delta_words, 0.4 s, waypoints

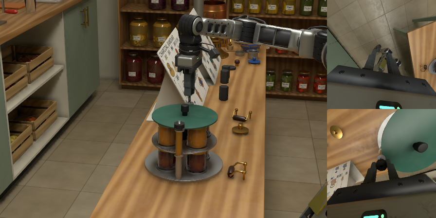R 85 564 1634, 0 100 0, -34 0 -94, 29. L 401 501 1013, 0 100 0, -70 0 72, 30. Base. Camera 774, 0 36 93, 100 -1 0

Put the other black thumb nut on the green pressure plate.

R down 8 tipaway 0 close 10 L near 1 B500500500
